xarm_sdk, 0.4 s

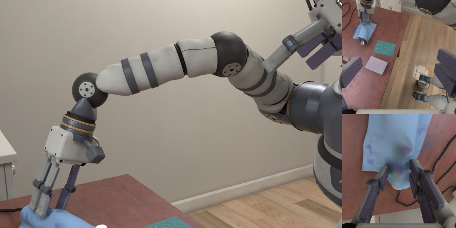R 637 -255 816, 39 -2 -92, 88 33 36, 39. L 336 40 1086, 19 -71 -68, -96 -29 4, 120. Camera 790 442 1130, -51 -84 -20, -85 52 -1
right.set_servo_cartesian([636.7, -255.3, 816.4, 158.8, 8.5, 107.2])
right.set_gripper_position(274)
left.set_servo_cartesian([336.2, 40.4, 1085.9, 176.3, -47.4, -70.4])
left.set_gripper_position(850)

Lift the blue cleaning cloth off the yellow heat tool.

right.set_servo_cartesian([635.2, -255.1, 818.0, 159.0, 8.1, 107.2])
right.set_gripper_position(183)
left.set_servo_cartesian([336.2, 40.4, 1085.9, 176.3, -47.3, -70.4])
